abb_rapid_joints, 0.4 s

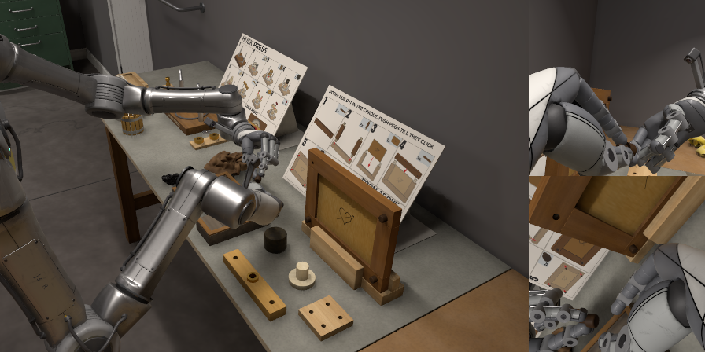R joints 7 13 -9 124 34 -74 100, 594 -132 165, 28 93 -23, 69 -36 -63, 12, tips 15 30 134, 16 70 135, 7 47 80, -11 43 71. L joints 49 23 -42 69 134 -54 -44, 622 -95 180, -43 -77 -47, -49 64 -60, 0, tips 17 -40 134, 18 -59 136, 7 -47 72, -11 -45 64. Torso joints 831. Base. Camera 132 -954 791, 43 73 -53, 86 -51 0
T_ROB_R: MoveAbsJ [6.8,12.5,-8.6,123.7,34.2,-73.5,99.7], vmax, fine, tool0;
T_ROB_R: g_MoveTo 12.3;
T_ROB_R: Set_thumb [15.2,30.2,133.9];
T_ROB_R: Set_index [16.2,70.4,135.2];
T_ROB_R: Set_middle [6.9,47.1,80.2];
T_ROB_R: Set_ring [-10.7,43.3,71.5];
T_ROB_L: MoveAbsJ [48.7,22.8,-41.8,69.3,134.4,-53.7,-44.4], vmax, fine, tool0;
T_ROB_L: g_MoveTo 0.0;
T_ROB_L: Set_thumb [16.8,-40.0,134.3];
T_ROB_L: Set_index [17.6,-59.2,135.7];
T_ROB_L: Set_middle [7.1,-47.4,71.5];
T_ROB_L: Set_ring [-11.0,-45.4,63.6];
Set_torso [831.0];
Set_base [0.0,0.0,0.0];

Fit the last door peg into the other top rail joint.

T_ROB_R: MoveAbsJ [7.2,12.4,-8.7,123.3,34.1,-73.6,99.8], vmax, fine, tool0;
T_ROB_R: Set_thumb [15.4,30.0,133.9];
T_ROB_R: Set_index [16.7,71.1,135.4];
T_ROB_R: Set_middle [6.0,47.1,80.4];
T_ROB_R: Set_ring [-10.8,43.0,70.9];
T_ROB_L: MoveAbsJ [49.2,23.0,-42.6,68.8,135.5,-53.4,-45.0], vmax, fine, tool0;
T_ROB_L: g_MoveTo 0.5;
T_ROB_L: Set_thumb [16.9,-46.4,132.5];
T_ROB_L: Set_index [18.5,-52.7,133.7];
T_ROB_L: Set_middle [7.1,-47.6,71.4];
T_ROB_L: Set_ring [-11.0,-45.5,63.1];
Set_base [0.2,-0.1,0.0];
